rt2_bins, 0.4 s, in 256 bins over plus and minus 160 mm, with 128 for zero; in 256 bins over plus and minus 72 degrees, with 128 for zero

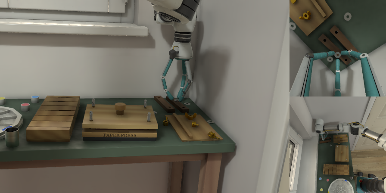R 680 -477 29, 0 0 -100, 82 58 0, 25, tips 0 -19 199, 16 9 199, -16 9 200. Base. Camera -451 -380 380, 95 2 -30, 4 -100 5

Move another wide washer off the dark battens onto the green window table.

0 128 128 126 128 128 128 220 128 129 128 127 128 128 129 127 129 128 128 128
